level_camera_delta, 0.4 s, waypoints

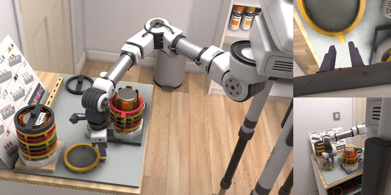R -73 933 819, 12 99 0, -2 1 100, 29. Base. Camera 1005, 5 64 76, 100 -8 0

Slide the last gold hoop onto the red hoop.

R501534499500500500500
